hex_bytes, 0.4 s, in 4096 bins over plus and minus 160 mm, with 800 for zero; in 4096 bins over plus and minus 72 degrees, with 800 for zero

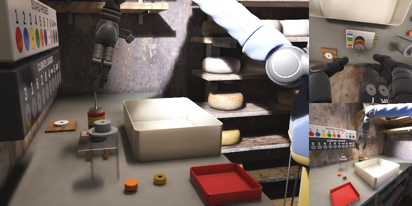R -179 135 863, -26 96 -6, 23 0 -97, 68, tips 0 -46 177, 15 45 178, -15 45 178. Base. Camera 1222, 0 24 97, 100 1 0

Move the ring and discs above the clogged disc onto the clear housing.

7C97A180F80C7F68368CB8008008008008008008008008007FF7FF7FF
